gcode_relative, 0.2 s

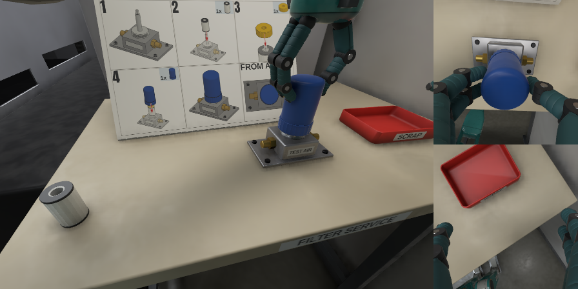R 441 -393 138, 35 -13 -93, -32 -95 1, 126, tips 0 -75 146, 12 74 147, -12 74 147. L 488 -139 122, 0 -1 -100, 23 -97 1, 44, tips 0 31 145, 12 -30 146, -12 -30 146. Base. Head 0 35. Camera 195 0 220, 82 0 -58, 0 -100 0

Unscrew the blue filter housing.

T2 G91 G1 X-0.9 Y0.7 Z-0.8 A0.3 B0.3 C6.1 S42.9
T2 M100 (thumb) 0.0 18.6 4.0
T2 M100 (index) 0.0 -11.7 2.2
T2 M100 (middle) 0.0 -12.8 2.1
